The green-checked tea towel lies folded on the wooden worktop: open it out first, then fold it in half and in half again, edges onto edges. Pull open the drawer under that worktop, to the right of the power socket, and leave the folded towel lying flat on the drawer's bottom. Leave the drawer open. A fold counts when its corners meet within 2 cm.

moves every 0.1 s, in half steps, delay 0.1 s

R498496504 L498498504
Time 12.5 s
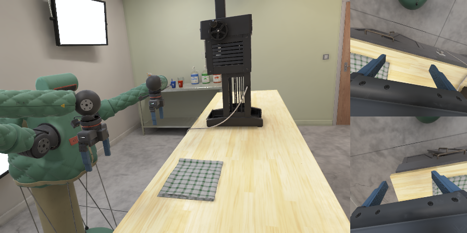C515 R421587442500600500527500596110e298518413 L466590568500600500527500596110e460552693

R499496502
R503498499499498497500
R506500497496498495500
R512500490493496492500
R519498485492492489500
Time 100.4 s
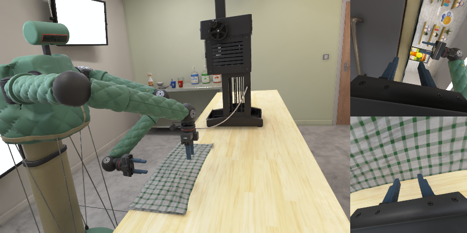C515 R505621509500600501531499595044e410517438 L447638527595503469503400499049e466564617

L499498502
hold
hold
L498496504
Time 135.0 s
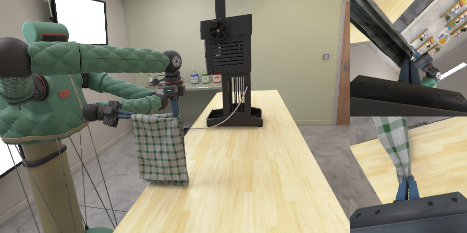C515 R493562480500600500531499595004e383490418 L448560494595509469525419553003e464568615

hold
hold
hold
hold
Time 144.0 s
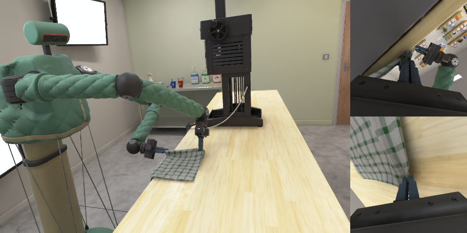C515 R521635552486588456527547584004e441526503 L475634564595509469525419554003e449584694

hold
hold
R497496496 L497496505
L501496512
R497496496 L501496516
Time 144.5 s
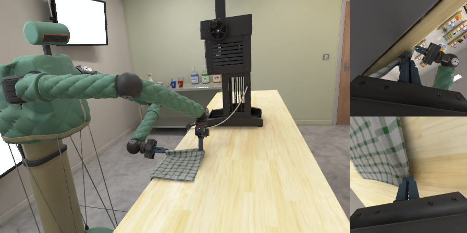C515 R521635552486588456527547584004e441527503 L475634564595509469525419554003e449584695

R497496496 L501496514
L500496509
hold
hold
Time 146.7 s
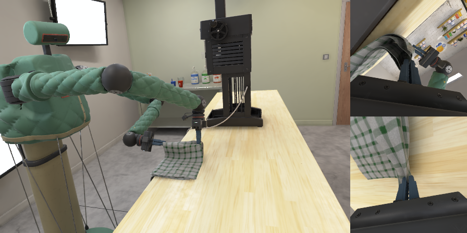C515 R518619544493597477530524592004e434515478 L472618556595509469525419553003e454580689

R472424429530500491500 L471422431e527494428
R471422426530500491500 L470420428e527492424
R470426428530500491500 L469424430e524492424
R471422426531500489500 L471420431e522488419
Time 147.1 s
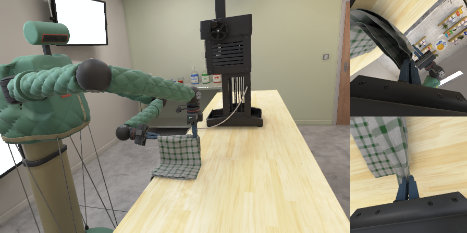C515 R513604530499600497531503595004e421509453 L467602542595509469525419553003e459579675

R471424426532500490500 L471422431e521486416
R470424428531500489500 L471422431e518484414
R471424431530500491500 L472424433e513484414
R472426433527500492500 L473428436e512484418
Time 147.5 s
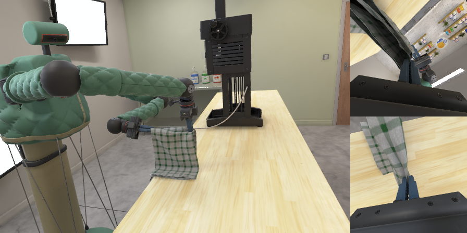C515 R508589515507598519530480593004e403508431 L462587527595509469525419553003e464576657

R474432437527500492500 L475432440e508484421
R477438440525498491500 L476436442e507482427
R478444443523498492500 L477442445e503482429
R477448445522500493500 L478448448e501484433
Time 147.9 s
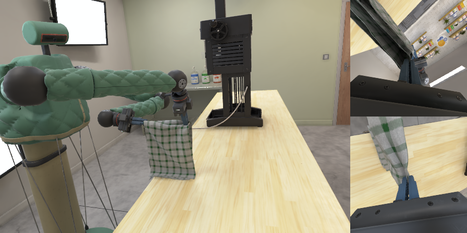C515 R503575501512592537528461588004e387510417 L457573513595509469525419553003e466572639

R477446445522500493500 L478446448e500484432
R478446443522500493500 L476446447e498482431
R480450451519500494500 L480452453
R491468479512500495500 L489468483
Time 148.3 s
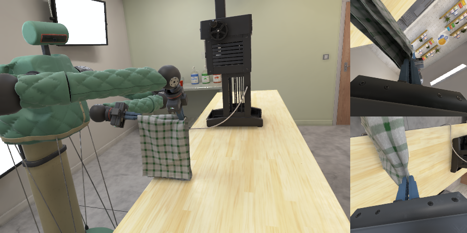C515 R499565489516585550526447581004e374513409 L453562501595509469525419553003e466568624

R501486512 L500486513
R509496534 L511498535
R511498535 L510500537
R505498521 L503498524
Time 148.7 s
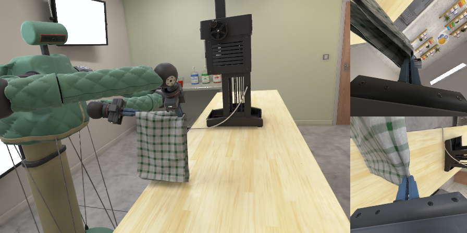C515 R498562488518582555524442578004e372514408 L453558500595509469525419553003e466567624

hold
R495496497
L495498497
hold
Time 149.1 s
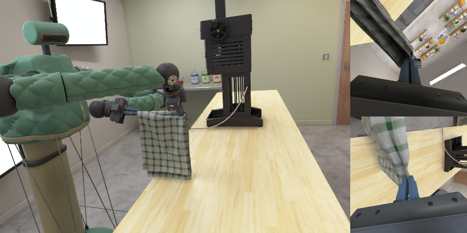C515 R499562490518582555524442578004e372514408 L454559503595509469525419553003e467567626

hold
L498496508
hold
hold
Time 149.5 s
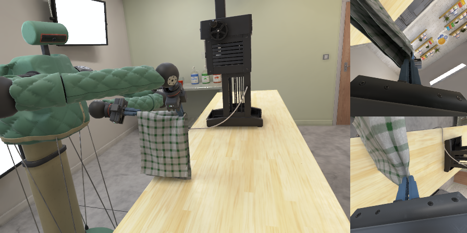C515 R499562490518582555524442578004e373514408 L454559503595509469525419553003e467567626

R497496501
hold
L496496503
hold
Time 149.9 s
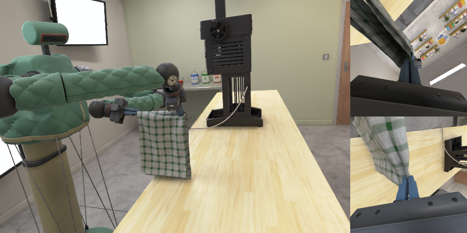C515 R499562490518582555524442578004e373514408 L453559503595509469525419553003e466567626

hold
hold
hold
hold
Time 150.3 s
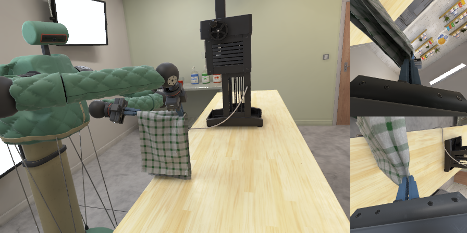C515 R499562490518582555524442578004e373514408 L454559503595509469525419553003e467567626

hold
hold
hold
hold
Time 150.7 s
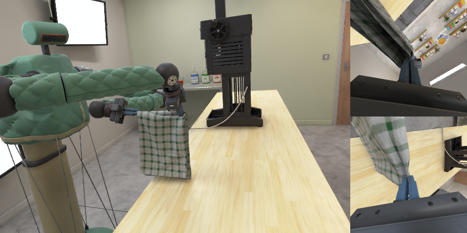C515 R499562490518582555524442578004e373514408 L453559503595509469525419553003e467567626

hold
hold
hold
hold
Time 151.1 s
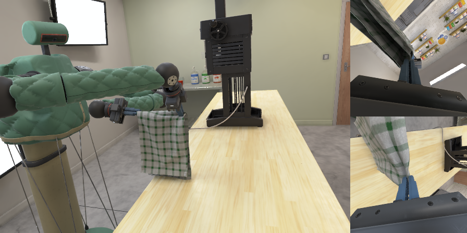C515 R499562490518582555524442578004e373514408 L454559503595509469525419553003e467567626

hold
hold
hold
hold
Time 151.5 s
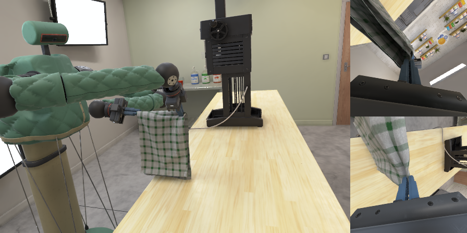C515 R499562490518582555524442578004e373514408 L453559503595509469525419553003e467567626

hold
hold
hold
hold
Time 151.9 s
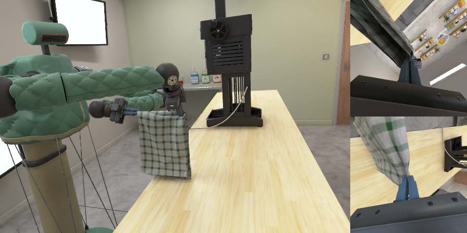C515 R499562490518582555524442578004e373514408 L453559503595509469525419553003e467567626

hold
hold
hold
hold
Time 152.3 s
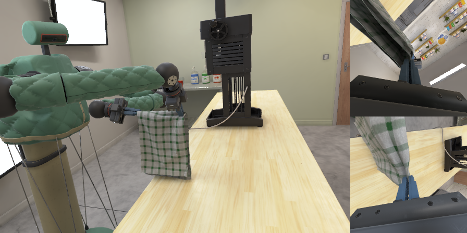C515 R499562490518582555524442578004e373514408 L453559503595509469525419553003e467567626

R510496503 L508496502e502496505
R521494500 L520496501e503494511
R525494500 L524496501e502496513
R524496501 L523498503e501500514
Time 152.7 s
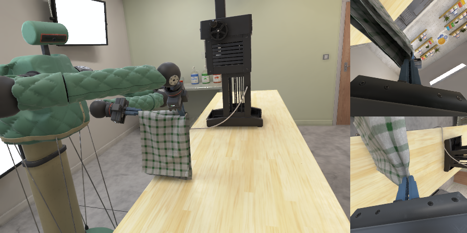C515 R501562489518582555524442578004e375514409 L456558503595509469525419553003e467566627

R517502511 L515502510e500506518
R506510519 L503510520e500508522
R501514523 L499514524
R500514522 L499514524
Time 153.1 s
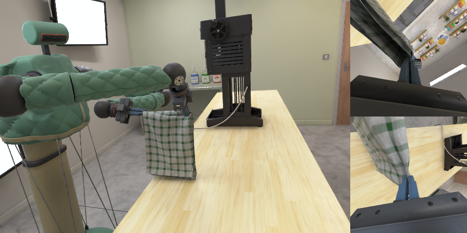C515 R505563491518582555524442578004e378514411 L460560504595509469525419553003e467566630

R501516523 L500516525
R501516523 L500516525
R502510517 L501508516
hold
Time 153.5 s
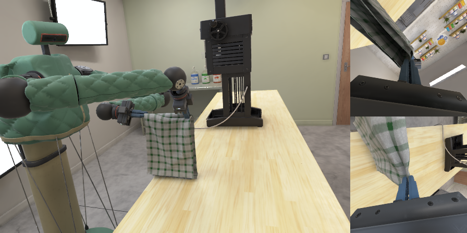C515 R505567495518582555524442578004e380516412 L460564509595509469525419553003e467568636

L496496503
hold
hold
hold
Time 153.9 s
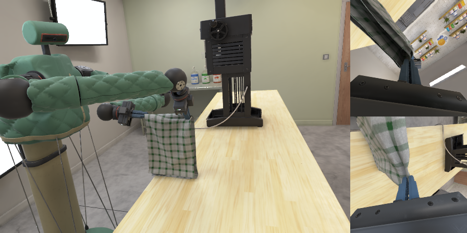C515 R506568496518582555524442578004e380516412 L460564509595509469525419553003e467568636

hold
hold
hold
hold
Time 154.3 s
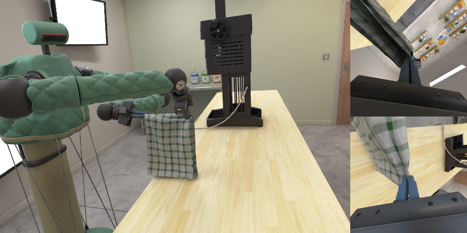C515 R506568496518582555524442578004e380516412 L460564509595509469525419553003e467568636

hold
hold
hold
hold
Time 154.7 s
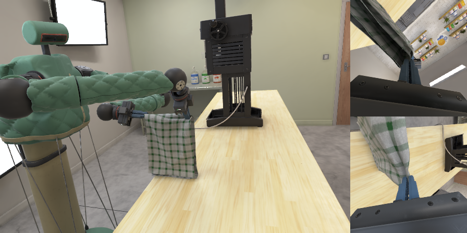C515 R506568496518582555524442578004e380516412 L460564509595509469525419553003e467569636

hold
hold
hold
hold
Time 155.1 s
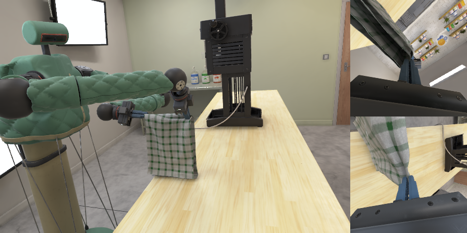C515 R506568496518582555524442578004e380516412 L460564509595509469525419553003e467568636

hold
hold
hold
hold
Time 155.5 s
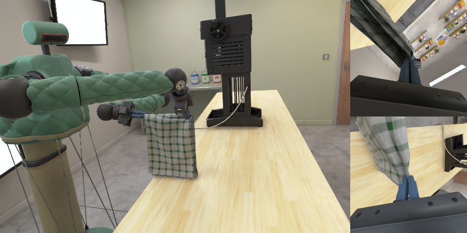C515 R506568496518582555524442578004e380516412 L460564509595509469525419553003e467568636

hold
hold
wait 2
R501506512 L499508515
R503520524 L503520529
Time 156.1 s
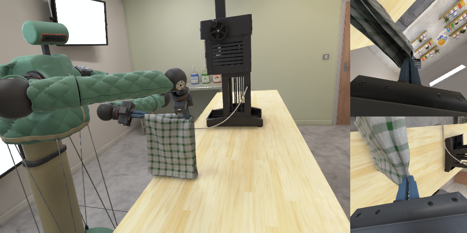C515 R506568496518582555524442578004e380516412 L460564509595509469525419553003e467568636

R508534540497502501500e539514525 L510534546e497512553
R514542550495502502500e549512532 L513544557503500499500e498508564
R516552560492500503500e558514540 L517554566505500498500e495510574
R516562565489500503500 L517564570506500497500e491514581
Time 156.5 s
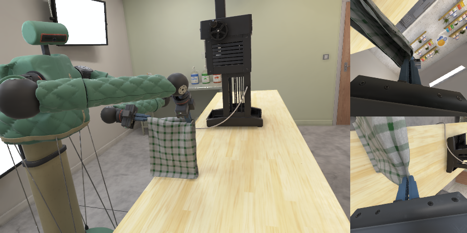C515 R507574502517583553526444579004e385517416 L462571517595509469525419553003e467570646

R518568568486500504500 L518572573508500497500e488514584
R519572571485500503500 L517576575511500497500e485512585
R521574572482500504500 L519580576511500497500e483510588
R521574572482500504500 L519580576511502497500e479508586
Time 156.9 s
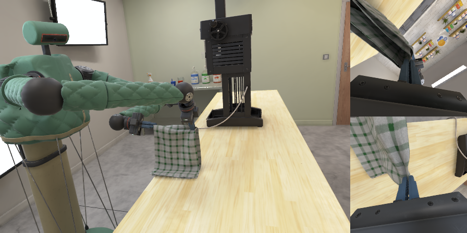C515 R511589516514588546527452584004e397519425 L467586532595509469523415548003e464573663

R519574571482500504500 L519580576513502498500e478506581
R519576571479502505500 L519580576514500496500e480502573
R518578573478500507500 L519582576516500495500e480500568
R520576569477500506500 L518582573519502494500e481498562
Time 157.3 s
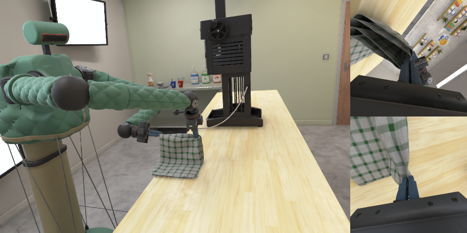C515 R516606531511593534529465589004e411520439 L471604547595509469521411540003e460574680

R518574564477500506500 L516580567519502494500e480500555
R517566559479500505500 L516572560517502493500e483500545
R512558549482500504500 L511562551516502495500e485500533
R508552540482500504500 L509558543515500497500e489502526
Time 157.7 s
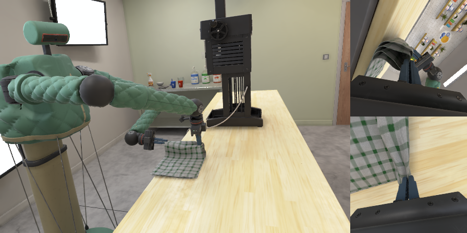C515 R520621545506598519530480593004e424523457 L476620561595508469518406528003e455574692

R508542531482500504500 L506548535514500496500e492500519
R506540528485500503500 L504544531514502496500e493500514
R504522518490500502500 L501524519
L498508508504500500500
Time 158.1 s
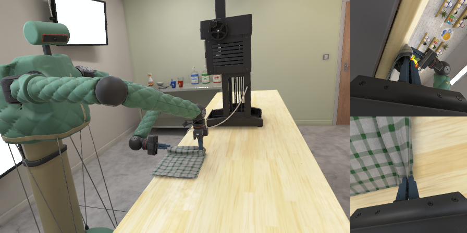C515 R522632553502600507530493595004e432527472 L478631569595509469515403519003e453574697

R497496496
hold
R497496496502502501516 L495496497500500500512
R498496499 L496494498
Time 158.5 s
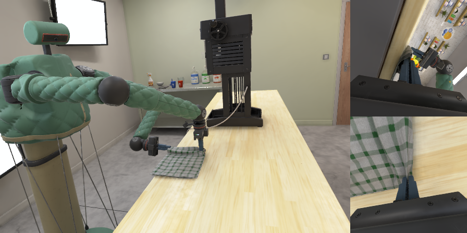C515 R522633554502600505530495595004e433527474 L478633571595509469515403517003e453574698

R500498500500500500500 L497492501
R498496504 L499490502
R497494505 L495492502
R499482511 L476494508
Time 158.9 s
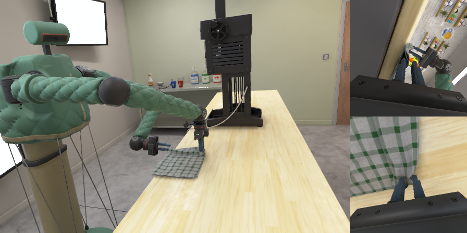C515 R523633554501600505531494595020e433527474 L478632571595509469515403517015e453574698

R502464517500500500503 L451496515500500500503e495506506
R501446516 L433500512504500502500e496512500
R495436509497500501508 L424504498508500506509e498518487
R487426495495500502500 L416514479516502513500e502526467
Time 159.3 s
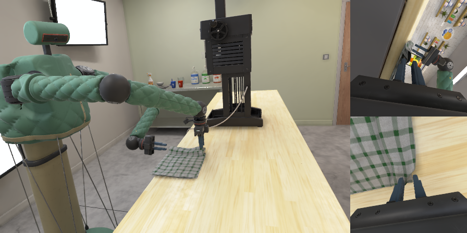C515 R523627557501600505531495595023e433524476 L470632573595510469516403516018e451575700

R482418486493500501508 L414522457522504518504e510528447
R477420479495500502500 L419536439526504523500e513536428
R475430478497500501508 L431546430525504525503e512540418
R475440478 L444556425523504526500e509538419
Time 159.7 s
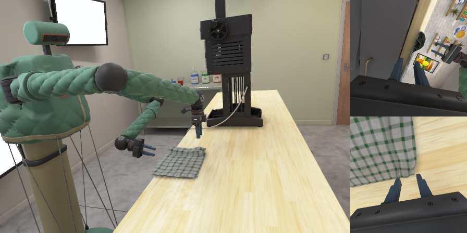C515 R520612555500600501531499595039e432513472 L454637566592526470528404502028e453582689

R476446481499500502508 L453560426520504526500e504536419
R478452482 L468560429516504525500e501532426
R481462485500500500508 L482562439512502520503e499528438
R483470489 L501564446509502514500e497522449
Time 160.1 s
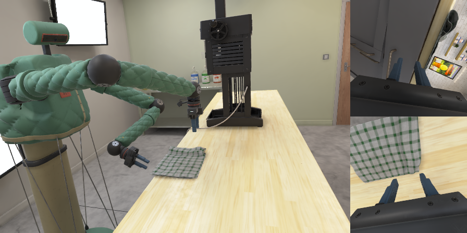C515 R516601551500600501531499595055e429506467 L444650551584546473545411487031e453590672

R485476490500500500507 L519566451505502512500e497518458
R487480491 L529568454503500511500e496516464
R487482491 L530568455503500508500e495518463
R489486494 L520546470502500505500
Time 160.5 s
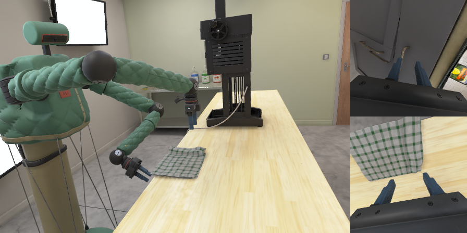C515 R514596549500600501531499595070e426503463 L447664540579555475553417483034e453595662

hold
L500500500
hold
hold
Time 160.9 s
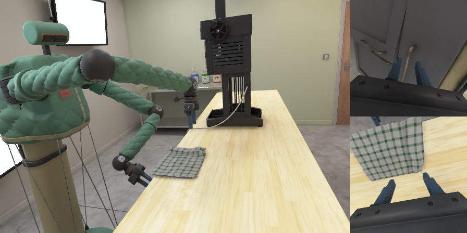C515 R512595548500600501531499595070e426502462 L450671536578557475555418483034e452597659

hold
R498498499 L498498499
R499500497 L500498496
hold
